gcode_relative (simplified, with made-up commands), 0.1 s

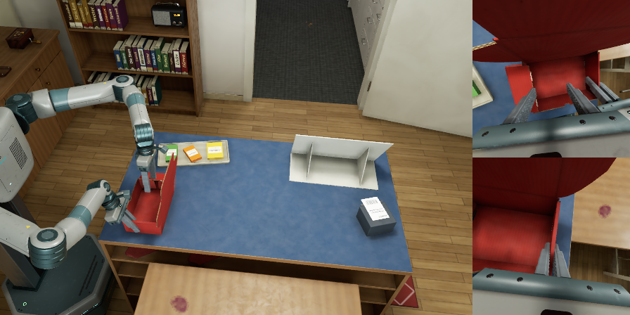R 602 -67 32, 42 0 -91, 0 -100 0, 8. L 628 106 129, 0 -16 -99, 0 -99 16, 80. Base. Camera 1117 -955 1429, -7 69 -72, 99 11 1

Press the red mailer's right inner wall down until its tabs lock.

T1 G91 G1 X0.0 Y0.0 Z0.0 A0.0 B0.0 C0.0 S6.5
T2 G91 G1 X4.8 Y-18.8 Z0.0 A-4.8 B-0.1 C-0.1 S55.7
